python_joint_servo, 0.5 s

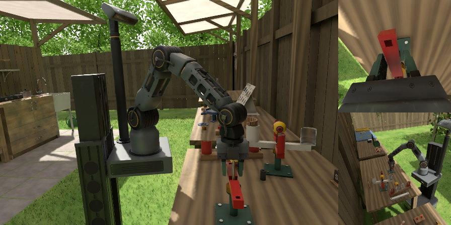R joints 50 30 100 1 50 -127, 359 -360 126, 0 1 -100, 97 -23 0, 40. Torso joints 487. Base. Camera 124 -1038 468, 6 98 -19, 100 -7 -5
arm.servo_j([0.881, 0.525, 1.746, 0.010, 0.873, -2.222])
arm.gripper.move(0.040)
torso.move(0.487)
base.move(0.000, 0.000, 0.000)

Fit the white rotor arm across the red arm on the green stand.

arm.servo_j([0.794, 0.347, 1.799, 0.009, 0.994, -2.209])
